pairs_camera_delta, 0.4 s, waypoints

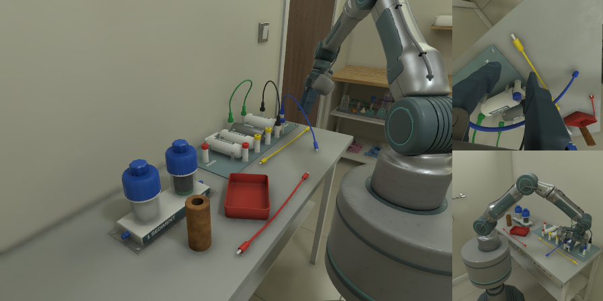R 342 -168 1199, -23 92 31, 10 34 -94, 48. Base. Camera 508, 0 -89 -46

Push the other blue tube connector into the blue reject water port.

position x=+44 y=+75 z=-124 rotation rx=-12.3 ry=+23.2 rz=-3.0 | base forward=+0 left=+0 turn_left=+0.0
